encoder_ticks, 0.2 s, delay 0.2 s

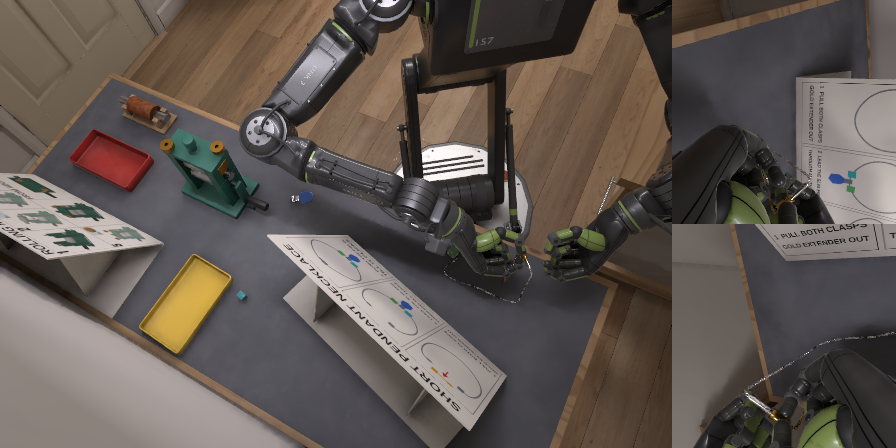R joints 58 53 -74 115 73 -32 139, 475 -38 997, 13 99 -3, 49 -9 -87, 0, tips 18 37 106, 19 55 108, 6 45 63, -10 43 56, -22 42 51. L joints 39 25 -35 102 74 -68 113, 491 -23 1018, -9 -99 -4, -50 1 87, 6, tips 18 -32 107, 18 -63 108, 6 -44 74, -10 -40 66, -21 -39 60. Torso joints 447. Base. Camera 778 -302 1871, -43 -7 -90, 10 99 -12
2712,2652,1204,3353,2880,1687,3629,0,18,37,106,19,55,108,6,45,63,-10,43,56,-22,42,51,2492,2336,1645,3210,2886,1274,3337,6,18,-32,107,18,-63,108,6,-44,74,-10,-40,66,-21,-39,60,447,0,0,2048

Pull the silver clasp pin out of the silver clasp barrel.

2712,2652,1204,3353,2880,1687,3628,0,21,57,93,23,34,93,6,45,63,-10,44,55,-22,41,51,2476,2314,1642,3207,2848,1300,3397,6,18,-32,107,19,-62,109,6,-44,74,-10,-40,66,-21,-39,60,447,0,0,2048
